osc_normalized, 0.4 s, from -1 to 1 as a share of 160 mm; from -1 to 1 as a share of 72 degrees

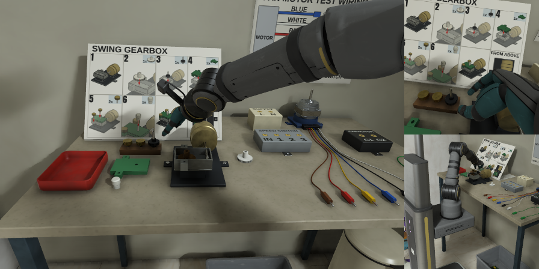R 517 361 934, 17 59 -79, 96 -27 0, 14, tips 13 21 104, 13 59 105, 6 36 62. Base. Camera -33 319 1179, 90 -8 -42, -7 -100 4

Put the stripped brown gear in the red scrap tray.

[-0.405, -0.311, 0.048, -0.002, -0.017, -0.009, 0.64, 0.000, 0.000, 0.000, 0.000, 0.000, 0.000, 0.000, 0.000, 0.000, 0.000, 0.000, 0.000]
